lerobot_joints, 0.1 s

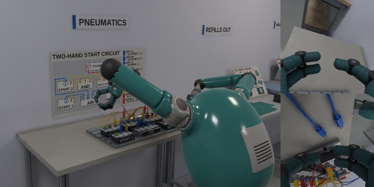R joints 86 98 -66 114 136 -63 -139, 417 -228 909, -11 63 -77, -94 18 28, 22, tips 0 -20 130, 12 19 131, -12 18 130. L joints 160 79 -123 125 -101 112 70, 458 388 1075, 24 78 -57, 93 -2 37, 21, tips 0 20 130, 12 -19 131, -12 -18 130. Torso joints 393. Base. Camera -800 1150 1489, 75 -62 -24, -63 -77 2
{"right_j1.pos": 86.5, "right_j2.pos": 98.1, "right_j3.pos": -65.9, "right_j4.pos": 114.2, "right_j5.pos": 136.1, "right_j6.pos": -63.3, "right_j7.pos": -138.7, "right_grip.pos": 17, "right_thumb_x.pos": 0.0, "right_thumb_y.pos": -20.0, "right_thumb_z.pos": 129.8, "right_index_x.pos": 11.5, "right_index_y.pos": 18.8, "right_index_z.pos": 130.6, "right_middle_x.pos": -11.5, "right_middle_y.pos": 18.5, "right_middle_z.pos": 130.5, "left_j1.pos": 159.7, "left_j2.pos": 79.4, "left_j3.pos": -122.6, "left_j4.pos": 125.1, "left_j5.pos": -100.6, "left_j6.pos": 112.2, "left_j7.pos": 69.9, "left_grip.pos": 17, "left_thumb_x.pos": 0.0, "left_thumb_y.pos": 19.6, "left_thumb_z.pos": 129.7, "left_index_x.pos": 11.5, "left_index_y.pos": -18.8, "left_index_z.pos": 131.0, "left_middle_x.pos": -11.5, "left_middle_y.pos": -18.4, "left_middle_z.pos": 130.4, "t1.pos": 392.8, "forward.pos": 0.0, "left.pos": 0.0, "turn_left.pos": 0.0}

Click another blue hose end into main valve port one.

{"right_j1.pos": 85.3, "right_j2.pos": 97.0, "right_j3.pos": -66.0, "right_j4.pos": 114.1, "right_j5.pos": 135.5, "right_j6.pos": -62.2, "right_j7.pos": -140.8, "right_grip.pos": 17, "right_thumb_x.pos": 0.0, "right_thumb_y.pos": -19.9, "right_thumb_z.pos": 129.8, "right_index_x.pos": 11.5, "right_index_y.pos": 18.8, "right_index_z.pos": 130.7, "right_middle_x.pos": -11.5, "right_middle_y.pos": 18.2, "right_middle_z.pos": 130.3, "left_j1.pos": 159.7, "left_j2.pos": 79.4, "left_j3.pos": -122.6, "left_j4.pos": 125.2, "left_j5.pos": -100.6, "left_j6.pos": 112.2, "left_j7.pos": 69.9, "left_grip.pos": 17, "left_thumb_x.pos": 0.0, "left_thumb_y.pos": 20.0, "left_thumb_z.pos": 129.9, "left_index_x.pos": 11.5, "left_index_y.pos": -18.7, "left_index_z.pos": 131.0, "left_middle_x.pos": -11.5, "left_middle_y.pos": -18.4, "left_middle_z.pos": 130.4, "t1.pos": 392.8, "forward.pos": 0.1, "left.pos": 0.1, "turn_left.pos": 0.0}
